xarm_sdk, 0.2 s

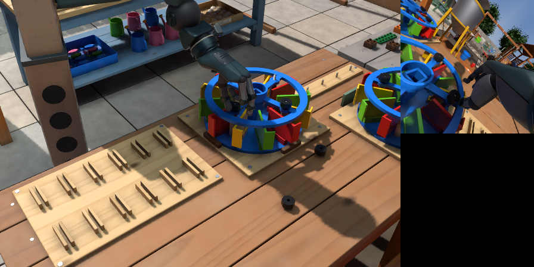R 293 -488 116, 11 -23 -97, 39 -89 26, 25, tips 10 20 124, 15 77 125, 6 43 74. Base. Camera -53 -1188 680, 26 72 -64, 94 -34 0
arm.set_servo_cartesian([292.6, -488.5, 116.4, 165.2, -0.2, 23.8])
arm.set_gripper_position(221)
arm.move_thumb(9.6, 20.4, 123.6)
arm.move_index(15.4, 77.4, 125.4)
arm.move_middle(6.1, 43.3, 74.2)
base.move(0.0, 0.0, 0.0)

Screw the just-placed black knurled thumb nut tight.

arm.set_servo_cartesian([298.2, -470.3, 116.3, 165.2, -0.2, 25.3])
arm.set_gripper_position(290)
arm.move_thumb(11.3, 12.7, 124.1)
arm.move_middle(6.1, 43.3, 74.3)
